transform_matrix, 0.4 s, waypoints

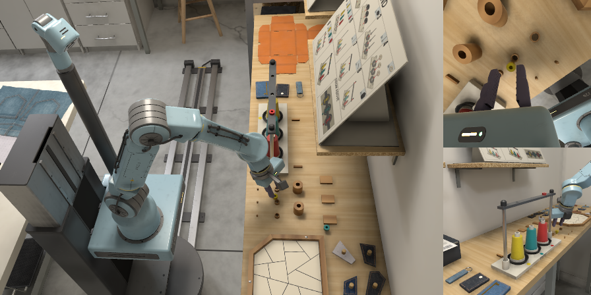R 525 29 54, 31 -20 -93, -56 -83 -1, 29. Base. Camera 538 -698 1169, -13 63 -77, 99 9 -10
matrix: 0.770 -0.561 0.305 0.525 -0.524 -0.828 -0.200 0.029 0.365 -0.006 -0.931 0.054; gripper: 0.029
base: 0.000 0.000 0.000

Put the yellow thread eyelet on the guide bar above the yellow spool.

matrix: 0.766 -0.568 0.302 0.528 -0.530 -0.823 -0.204 0.034 0.364 -0.004 -0.931 0.026
